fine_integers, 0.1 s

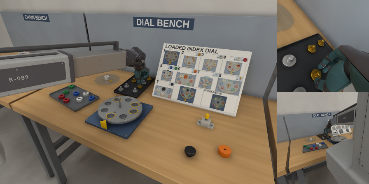R 823 -126 42, -1 0 -100, 95 30 -1, 22, tips 15 29 122, 24 66 123, 6 66 123, -8 31 78, -18 33 70. Base. Camera 41 -588 494, 74 45 -50, 50 -86 -3
82321,-12576,4239,-18572,-25269,61,2170,1529,2925,12212,2360,6613,12291,595,6578,12315,-840,3124,7850,-1820,3268,7036,0,0,0

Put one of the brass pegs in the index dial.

82294,-12555,3139,-18582,-25274,60,2133,1542,2923,12218,2368,6632,12298,642,6603,12304,-848,3155,7800,-1768,3292,7066,11,2,0
